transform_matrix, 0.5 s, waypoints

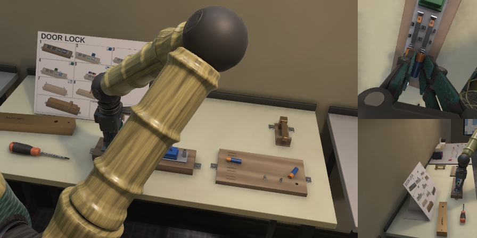R 599 -114 69, 13 1 -99, -98 -13 -13, 20. Base. Camera -260 -536 910, 76 19 -62, 28 -96 5
matrix: 0.130 -0.983 0.132 0.599 -0.991 -0.130 0.011 -0.114 0.006 -0.132 -0.991 0.069; gripper: 0.020
base: 0.000 0.000 0.000

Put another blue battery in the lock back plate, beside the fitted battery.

matrix: 0.130 -0.989 0.067 0.600 -0.991 -0.130 0.003 -0.114 0.006 -0.067 -0.998 0.076; gripper: 0.019
